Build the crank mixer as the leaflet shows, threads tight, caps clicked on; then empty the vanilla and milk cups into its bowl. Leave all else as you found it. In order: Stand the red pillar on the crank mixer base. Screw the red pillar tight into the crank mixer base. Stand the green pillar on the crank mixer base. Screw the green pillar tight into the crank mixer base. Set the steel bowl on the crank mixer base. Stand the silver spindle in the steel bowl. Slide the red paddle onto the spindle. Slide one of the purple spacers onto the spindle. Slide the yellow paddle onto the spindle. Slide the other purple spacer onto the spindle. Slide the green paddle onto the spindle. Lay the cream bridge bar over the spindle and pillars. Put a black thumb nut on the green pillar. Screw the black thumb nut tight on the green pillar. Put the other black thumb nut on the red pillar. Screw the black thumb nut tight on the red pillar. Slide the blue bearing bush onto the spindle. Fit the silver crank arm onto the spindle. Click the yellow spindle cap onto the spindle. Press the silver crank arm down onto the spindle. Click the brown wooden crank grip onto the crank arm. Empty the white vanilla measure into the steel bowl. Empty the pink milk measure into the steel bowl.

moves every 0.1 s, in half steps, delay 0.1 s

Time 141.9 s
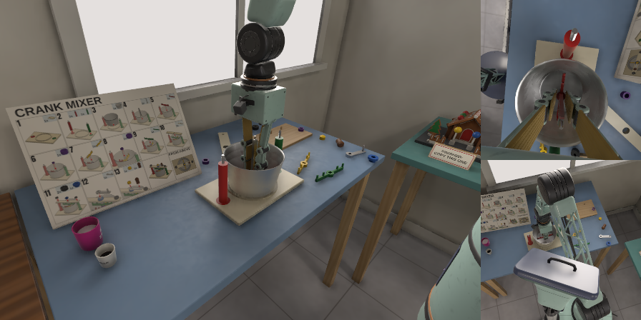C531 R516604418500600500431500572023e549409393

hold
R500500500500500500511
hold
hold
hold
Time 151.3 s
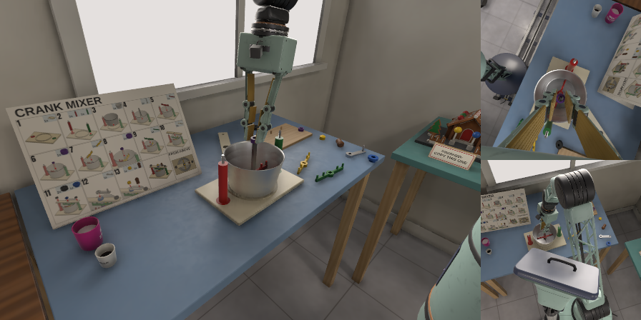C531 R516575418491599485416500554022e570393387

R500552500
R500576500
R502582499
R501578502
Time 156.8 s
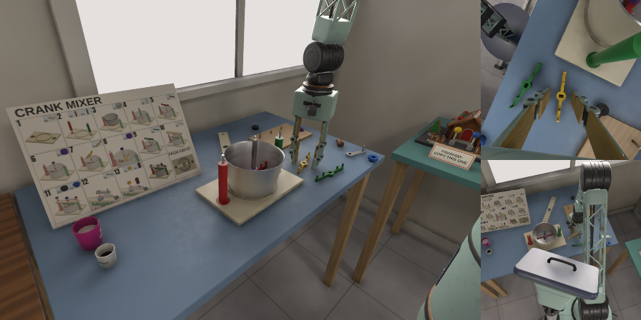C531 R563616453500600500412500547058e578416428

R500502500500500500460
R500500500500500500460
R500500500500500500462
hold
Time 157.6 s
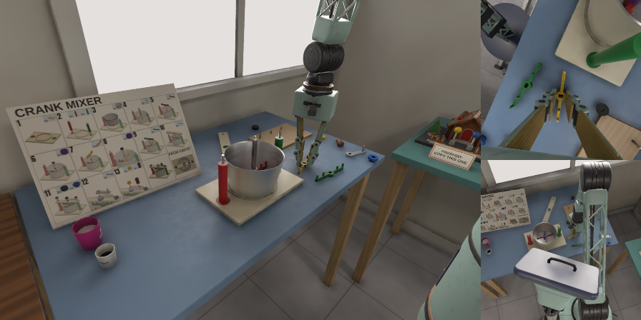C531 R563616453500600500412500547023e578417428

R500450500
R500418500
R498400501500504500500
R495394496499520498500
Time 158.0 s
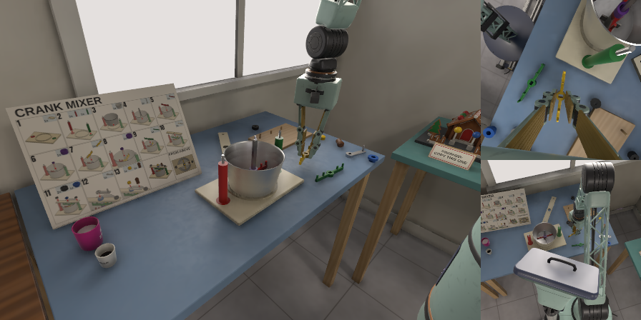C531 R563600453500600501412499548023e584405417

R490400492499538498500
R482414487497552499500
R476424482497558499500
R466434477497558499500
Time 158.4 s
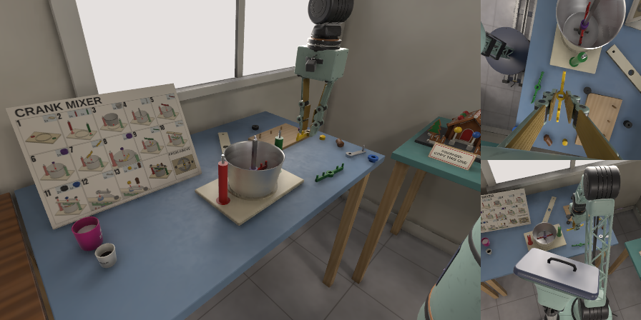C531 R561582451500600501430499572023e589395405

R459442474497558499500
R453448468498560501500
R447456462498560501500
R444462460498560501500
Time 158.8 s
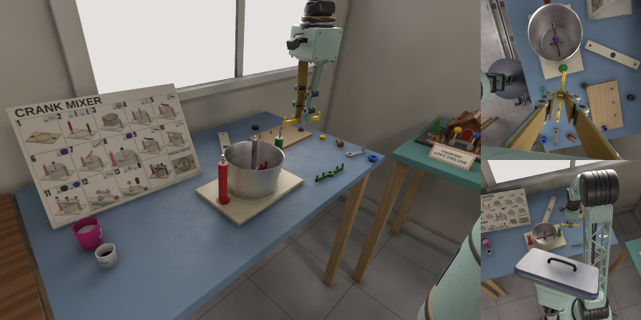C531 R552570445501600501468500595023e589388393

R442470459498558501500
R441476457499558503500
R438482455499558503500
R436490453497558502500
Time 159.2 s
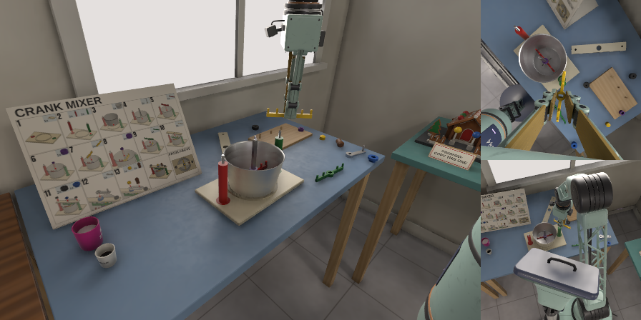C531 R540564436501600501511499599023e586385383

R436496453497558502500
R436502453497560502500
R438506455498558504500
R442514459498548504500
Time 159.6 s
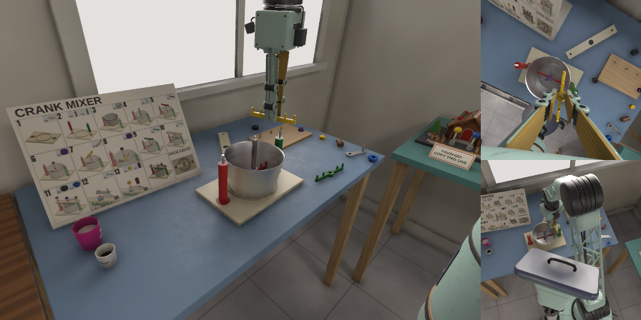C531 R524563424501600501557499582023e578385376

R450518463498538504500
R464522473499524503500
R479524485498510501500
R491520494
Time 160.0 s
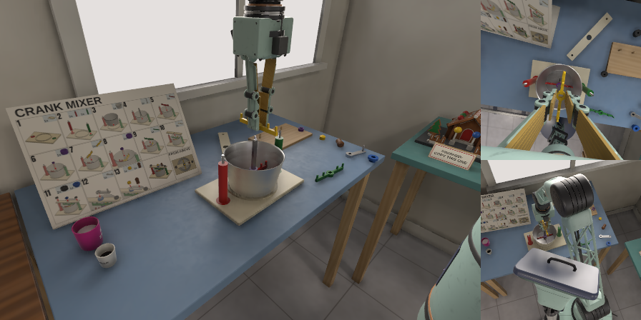C531 R517567419501600501572499570023e572387375

R497514499499500503500
hold
hold
hold
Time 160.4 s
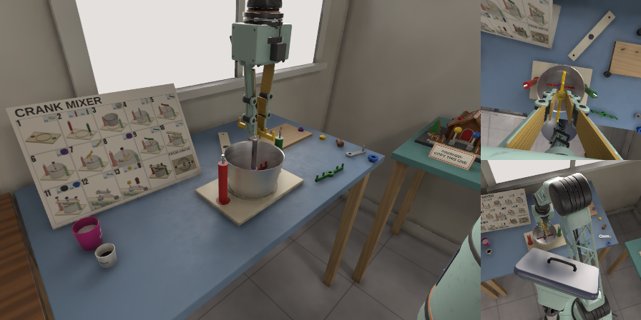C531 R516569418500600500572500570023e570388376

R500502500
R502506499
R502510499
R502510499
R500510500
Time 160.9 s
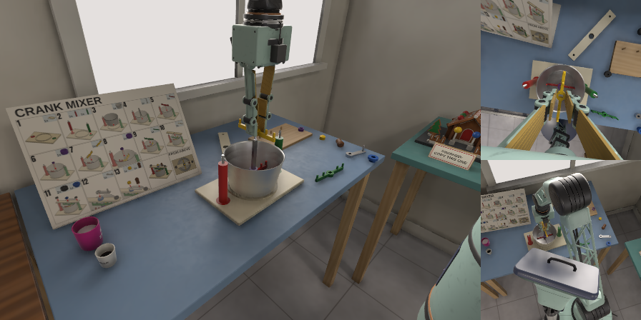C531 R516571418500600500572500570023e569389377

R500510500
R500510500
R500510500
R500510500
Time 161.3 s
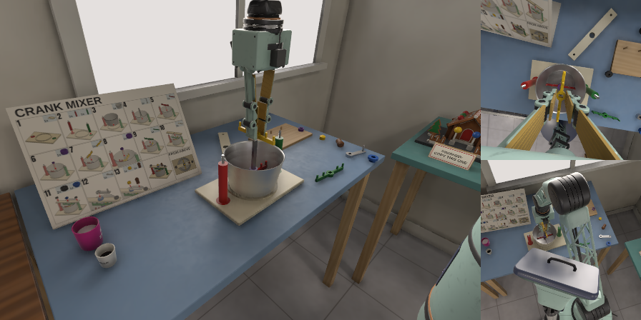C531 R516573418500600500572500570023e568390378

R500510500
R500510500
R498510501
R498510501
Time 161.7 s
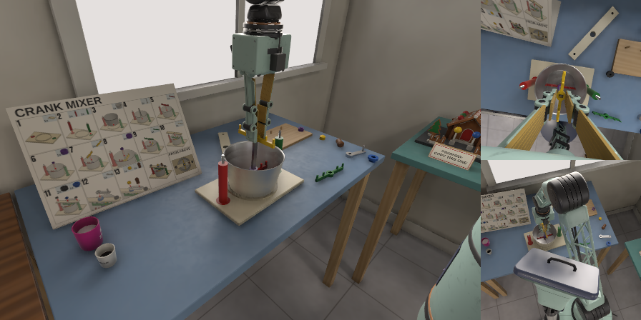C531 R516575418500600500572500570023e567391379

R500506500
hold
hold
hold
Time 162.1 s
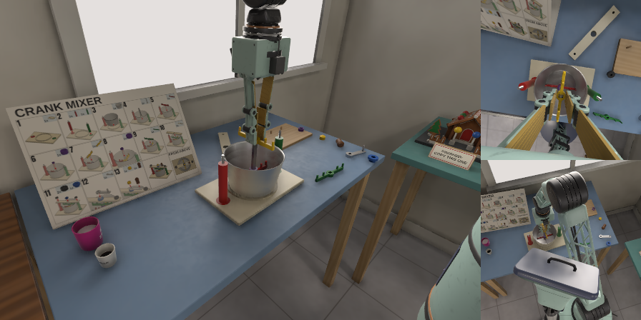C531 R516576418500600500572500570023e566392379

R500522500
R500546500
R500568500
R502572499
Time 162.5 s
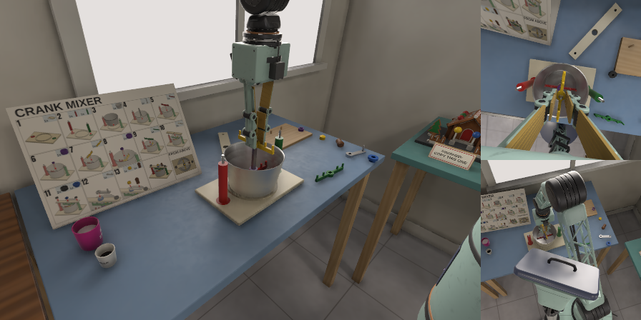C531 R516583418500600500572500570023e561397384

R500568500
R500556500
R500534500
R500520500
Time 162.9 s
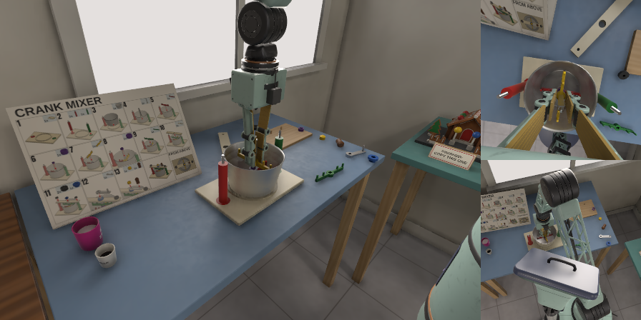C531 R516595418501600500572500570023e554403389

hold
hold
hold
R500502500500500500511
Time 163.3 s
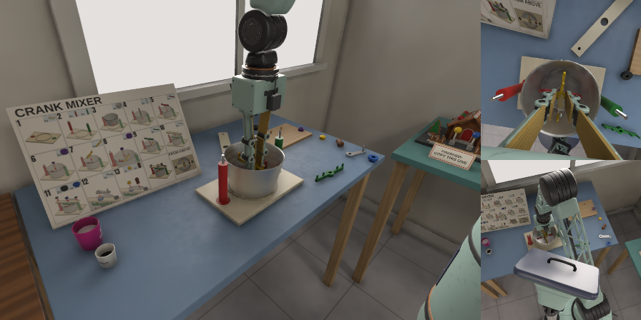C531 R516598418500600500572500570023e553404390

hold
hold
hold
hold
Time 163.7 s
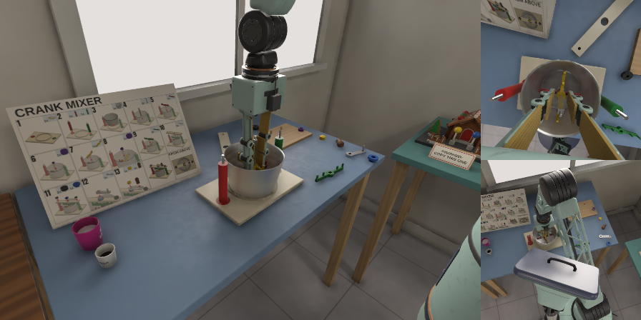C531 R516598418500600500572500570035e553405390

hold
R500474500
R500444500
R502412499
